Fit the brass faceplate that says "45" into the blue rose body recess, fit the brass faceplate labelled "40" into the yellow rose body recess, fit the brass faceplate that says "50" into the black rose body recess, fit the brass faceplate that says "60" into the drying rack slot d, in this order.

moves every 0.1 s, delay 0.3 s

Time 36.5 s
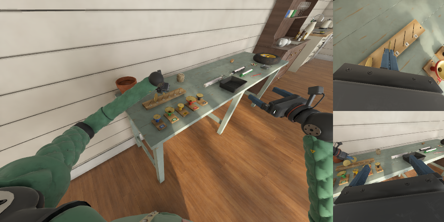C542 R609571353480507598596482521110e641663221 L495618429519575563596500472000e383625338

hold
hold
L500500499
L501501499
L501502499
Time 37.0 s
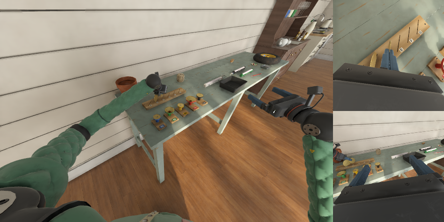C542 R608571354480507598596482521110e641663221 L492620427518576563596500472000e380625336

L500502499
L500502499
hold
L499500499
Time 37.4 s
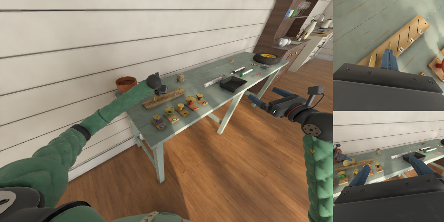C542 R609571354480507598596482521110e641663221 L493621427518576563596500472000e380626336

L499500499
L499501499
L499501499
L499502499
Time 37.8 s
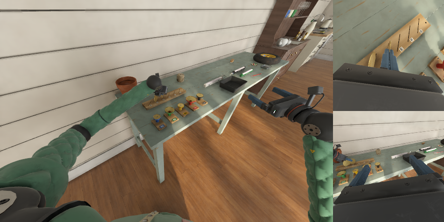C542 R609571354480507598596482521110e641663221 L493622427519576563596500472000e380626336

L499502499
L499503499
L499502500
L499502500
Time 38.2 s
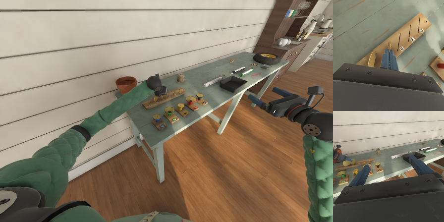C542 R609571354480507598596482521110e641663221 L493623427519576563596500472000e380626335

L499501499
hold
hold
hold
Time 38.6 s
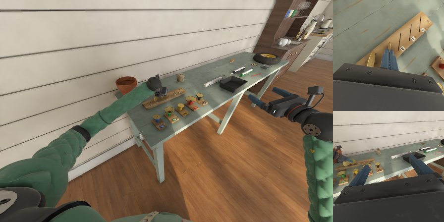C542 R609571354480507598596482521110e641663221 L493624427519576563596500472000e380627335

L499498500500500500522
hold
L499499499
hold
L498495496
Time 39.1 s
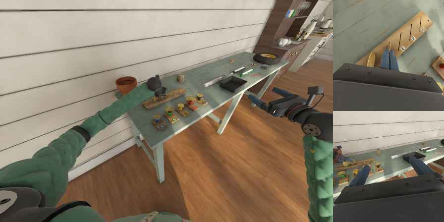C542 R609571354480507598596482521110e641663221 L493624427518576563596500472012e380627335

L497489491
L495480486
L494471482
L494464480500500500540
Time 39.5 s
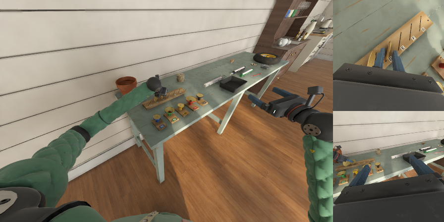C542 R609571354480507598596482521110e641663221 L492623426518576563596500472022e380627335

L495462481499500500540
L495461484499500500540
L495460485500500500540
L495460485500500500540
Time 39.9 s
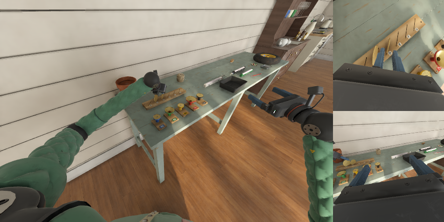C542 R609571354480507598596482521110e641663221 L490612419519576563596500472030e377624336

L495460486500500500529
L496465488
L497474491
L498483494
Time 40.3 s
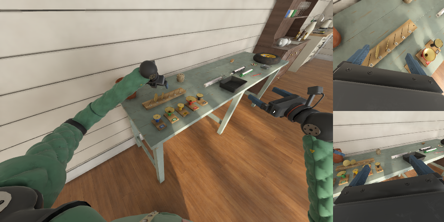C542 R609571354480507598596482521110e641663221 L488595413518576562596500472109e377618339

hold
hold
hold
hold
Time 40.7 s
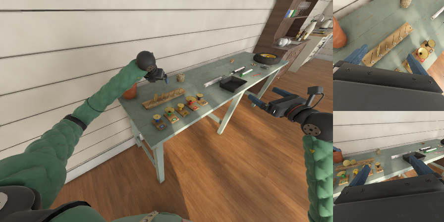C542 R609571354480507598596482521110e641663221 L488586410518576562596500472110e377613343

hold
hold
hold
hold
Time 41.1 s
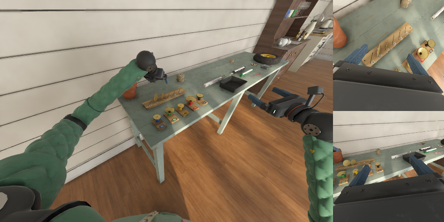C542 R609571354480507598596482521110e641663221 L488586410518576562596500472110e378612343

hold
hold
hold
hold
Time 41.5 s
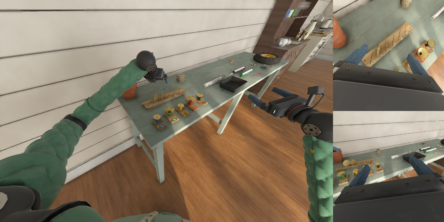C542 R609571354480507598596482521110e641663221 L488586410518576562596500472110e378612343

done
